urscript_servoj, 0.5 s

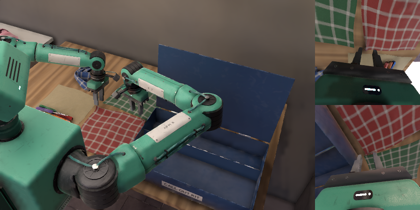R joints 91 28 -98 100 -92 84 -94, 571 -84 100, 1 -3 -100, 24 97 -3, 34. L joints 90 30 -102 91 99 -82 -31, 587 130 59, -18 -1 -98, -98 0 18, 32. Torso joints 596. Base. Camera -251 -567 1041, 65 30 -69, 43 -90 1
servoj([1.5895, 0.4902, -1.7043, 1.7489, -1.6008, 1.4715, -1.6410]) # right
rq_move(175) # right
servoj([1.5665, 0.5323, -1.7880, 1.5873, 1.7211, -1.4336, -0.5416]) # left
rq_move(180) # left
set_torso([0.596])
set_base([0.000, 0.000, 0.0000])

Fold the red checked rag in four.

servoj([1.5913, 0.5176, -1.6925, 1.8398, -1.6015, 1.4591, -1.2658]) # right
rq_move(169) # right
servoj([1.6227, 0.5726, -1.7888, 1.7257, 1.6278, -1.3872, -0.4315]) # left
rq_move(162) # left
set_base([0.000, 0.000, 0.0001])
